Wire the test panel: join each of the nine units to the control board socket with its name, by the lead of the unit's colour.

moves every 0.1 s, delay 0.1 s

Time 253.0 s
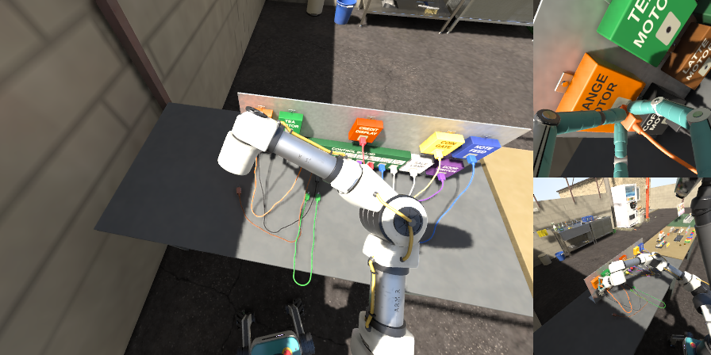C562 R493633369512560579490580441006t500499696i512506699m488505700e567601278

hold
R501500502t500504499i487493496m513494496
R500499500t500500499i500500501m500500501
R500499499t500499500i501501500m499500500
R499498498t500498500m499501499
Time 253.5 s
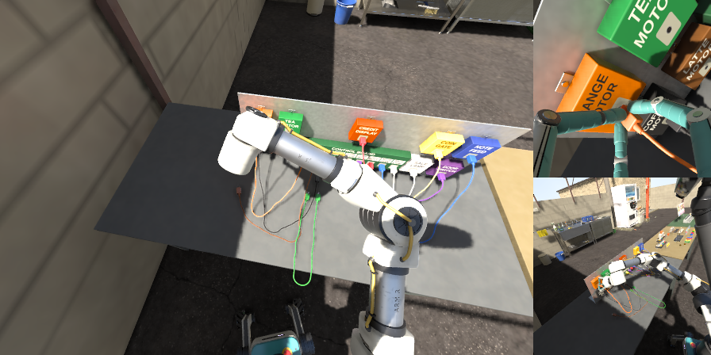C562 R493632368512560579490580441008t500499695i514507700m486506701e567601278

Rt500497501i501501499m499501499
R498498496501500500500t500496501i502501500m499501500
R497501492505500499500t500487502i507505500m494504500
R497504487509501498500t500485503i505504500m495504500
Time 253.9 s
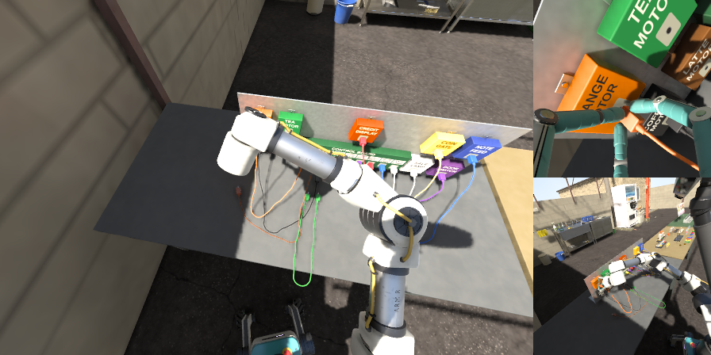C563 R493632368512559579490580441014t500495696i516508700m484507700e567600277

R496507483514501497500t500488503i503503500m498503500
R495508481515501497500t500494502i499500500
R495508481515501496500
R496507484513501497500t500498500
